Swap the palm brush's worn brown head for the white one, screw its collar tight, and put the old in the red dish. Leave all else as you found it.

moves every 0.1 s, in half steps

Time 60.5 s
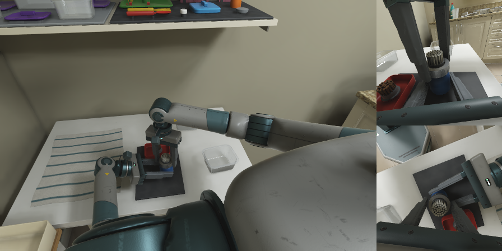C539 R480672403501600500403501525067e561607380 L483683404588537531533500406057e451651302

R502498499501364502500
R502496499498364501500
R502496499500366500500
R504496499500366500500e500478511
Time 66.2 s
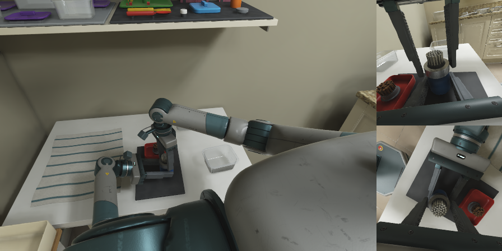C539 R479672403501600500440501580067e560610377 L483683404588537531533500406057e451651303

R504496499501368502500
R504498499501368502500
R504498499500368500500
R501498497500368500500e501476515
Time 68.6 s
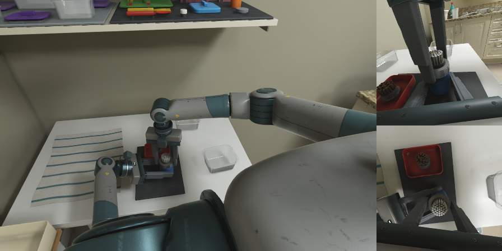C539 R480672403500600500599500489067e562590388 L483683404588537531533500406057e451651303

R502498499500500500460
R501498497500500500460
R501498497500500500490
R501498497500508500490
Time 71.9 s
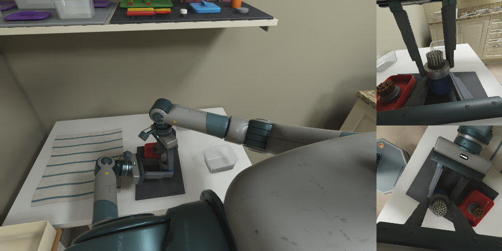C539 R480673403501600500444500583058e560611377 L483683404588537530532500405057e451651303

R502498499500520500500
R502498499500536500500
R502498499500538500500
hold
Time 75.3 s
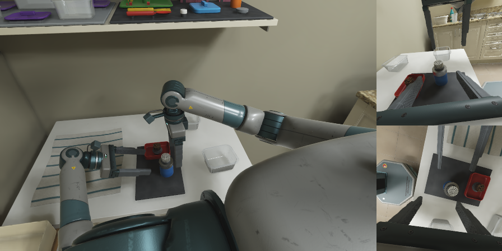C539 R491650393500600501474499596099e572607384 L461662396587538531533500406100e437646298

R518490485497500499500e512490510
hold
R505496496
hold
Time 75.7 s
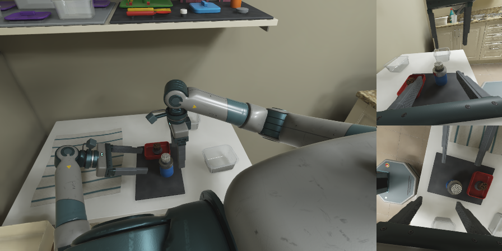C539 R493649391500600500474500596099e574606386 L459660396587538531533500406100e436645298

hold
hold
hold
hold
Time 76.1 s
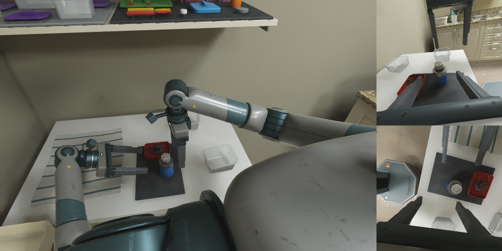C539 R493649391501600500474500597099e574606386 L459660396587538531533500406100e436645298

hold
hold
hold
hold
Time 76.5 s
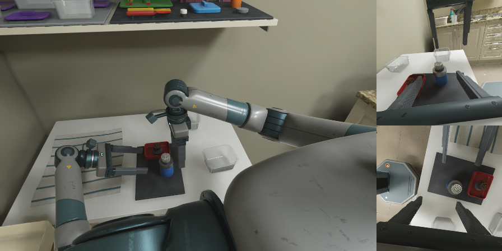C539 R493649391501600500474500596099e574606386 L459660396587538531533500406100e436645298

done
